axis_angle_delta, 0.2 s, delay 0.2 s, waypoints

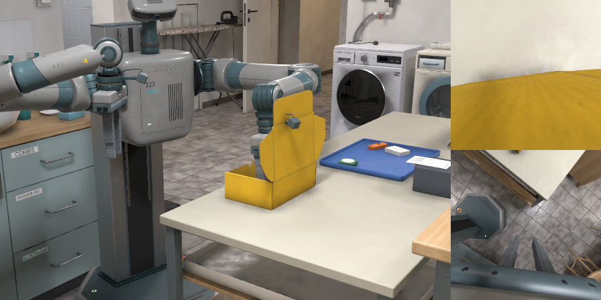R 411 -368 142, 0 0 -100, 64 -77 0, 35. L 671 -27 19, 11 3 -99, 22 -98 0, 99. Base. Camera 1721 -1120 570, -73 63 -28, 66 75 0

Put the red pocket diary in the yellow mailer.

right position: 0.0 0.0 0.0
left position: 0.0 0.1 0.0; rotation: -0.47 -0.64 0.60 0.2; gripper: 10.9
base: 0.0 0.0 0.0
